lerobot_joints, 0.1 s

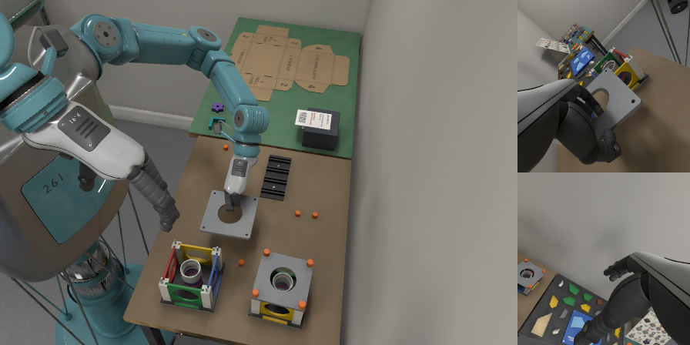R joints 120 32 -61 103 86 -115 68, 413 -138 592, 0 0 -100, 100 0 0, 96, tips 15 -12 123, 21 106 124, 4 106 125. L joints 40 59 -54 110 87 -58 -45, 387 215 134, 0 0 -100, -19 98 0, 15, tips 18 -25 107, 17 -67 108, 7 -45 63. Torso joints 390. Base. Camera 663 -356 997, -23 61 -76, 92 39 3
{"right_j1.pos": 120.1, "right_j2.pos": 31.5, "right_j3.pos": -60.6, "right_j4.pos": 102.9, "right_j5.pos": 85.7, "right_j6.pos": -114.9, "right_j7.pos": 68.0, "right_grip.pos": 100, "right_thumb_x.pos": 15.0, "right_thumb_y.pos": -12.0, "right_thumb_z.pos": 123.1, "right_index_x.pos": 21.2, "right_index_y.pos": 105.6, "right_index_z.pos": 124.3, "right_middle_x.pos": 4.0, "right_middle_y.pos": 106.3, "right_middle_z.pos": 125.3, "left_j1.pos": 40.4, "left_j2.pos": 59.4, "left_j3.pos": -54.0, "left_j4.pos": 109.6, "left_j5.pos": 87.5, "left_j6.pos": -57.9, "left_j7.pos": -44.5, "left_grip.pos": 16, "left_thumb_x.pos": 17.6, "left_thumb_y.pos": -25.1, "left_thumb_z.pos": 107.0, "left_index_x.pos": 17.2, "left_index_y.pos": -66.5, "left_index_z.pos": 108.2, "left_middle_x.pos": 6.8, "left_middle_y.pos": -44.6, "left_middle_z.pos": 62.9, "t1.pos": 390.1, "forward.pos": 0.0, "left.pos": 0.0, "turn_left.pos": 0.0}

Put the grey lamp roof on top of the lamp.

{"right_j1.pos": 120.2, "right_j2.pos": 31.6, "right_j3.pos": -60.6, "right_j4.pos": 102.9, "right_j5.pos": 85.8, "right_j6.pos": -115.0, "right_j7.pos": 67.9, "right_grip.pos": 100, "right_thumb_x.pos": 15.0, "right_thumb_y.pos": -12.0, "right_thumb_z.pos": 123.1, "right_index_x.pos": 21.2, "right_index_y.pos": 105.6, "right_index_z.pos": 124.3, "right_middle_x.pos": 4.0, "right_middle_y.pos": 106.3, "right_middle_z.pos": 125.3, "left_j1.pos": 42.6, "left_j2.pos": 54.3, "left_j3.pos": -56.0, "left_j4.pos": 116.3, "left_j5.pos": 78.7, "left_j6.pos": -59.9, "left_j7.pos": -30.3, "left_grip.pos": 1, "left_thumb_x.pos": 17.9, "left_thumb_y.pos": -32.4, "left_thumb_z.pos": 104.4, "left_index_x.pos": 19.3, "left_index_y.pos": -58.4, "left_index_z.pos": 104.4, "left_middle_x.pos": 6.7, "left_middle_y.pos": -44.8, "left_middle_z.pos": 62.7, "t1.pos": 390.0, "forward.pos": 0.0, "left.pos": 0.0, "turn_left.pos": 0.0}
